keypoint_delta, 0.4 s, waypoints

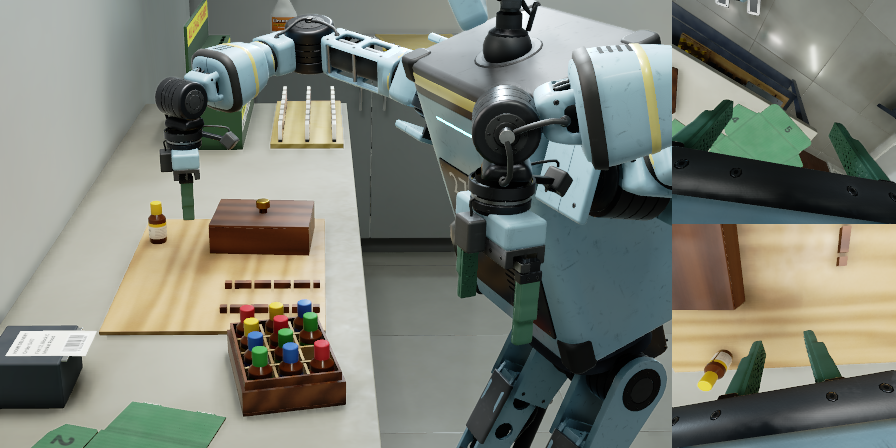R -274 634 1688, 0 100 0, 18 0 -98, 45. L 173 477 959, 0 100 0, 36 0 -93, 110. Base. Camera 761, 0 37 93, 100 0 0

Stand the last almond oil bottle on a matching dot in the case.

R417511627502499501497500500 L500500500 B500500500
